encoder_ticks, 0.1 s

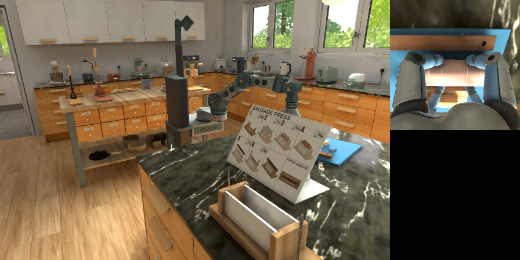R joints 86 -14 47 54 1 78 -134, 231 -646 53, 0 0 -100, 47 88 0, 75, tips 0 -47 156, 47 0 157, 0 47 157, -47 0 157. Torso joints 584. Base. Camera -807 -1634 553, 41 86 -32, 90 -44 -3
3022,1889,2584,2668,2057,2937,521,75,0,-47,156,47,0,157,0,47,157,-47,0,157,584,0,0,2048

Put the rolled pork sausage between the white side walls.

3022,1892,2570,2672,2047,2945,537,60,0,-26,150,14,0,146,0,15,146,-14,0,146,584,0,0,2048
